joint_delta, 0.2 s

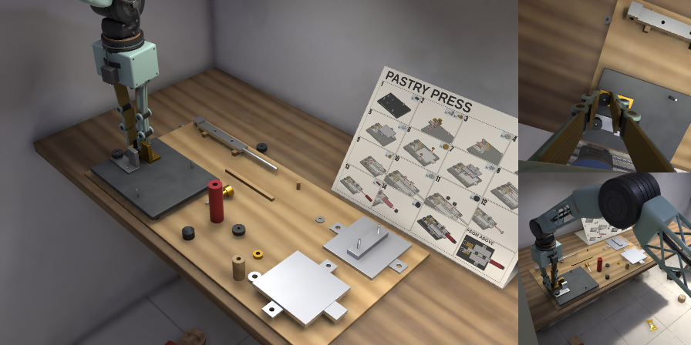R joints -10 61 67 0 52 1, 1004 177 69, 0 0 -100, 17 -98 0, 25. Torso joints 153. Base. Camera 382 -864 844, 56 57 -60, 71 -70 0

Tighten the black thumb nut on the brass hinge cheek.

R500499501500498485515
